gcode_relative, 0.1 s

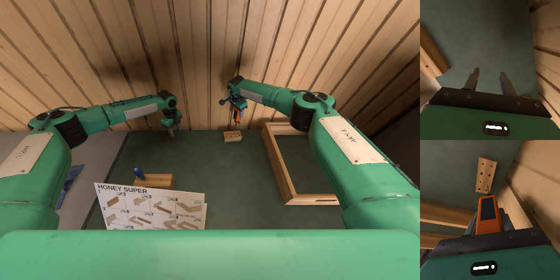R 815 -177 1013, 13 -23 -96, 86 51 0, 42. L 692 199 986, -1 1 -100, 86 -50 -1, 48. Base. Head 0 50. Camera 136 1 1578, 64 0 -77, 0 -100 0

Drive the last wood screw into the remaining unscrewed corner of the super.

T1 G91 G1 X-0.3 Y0.0 Z-1.1 A0.0 B0.0 C0.0 S31.9
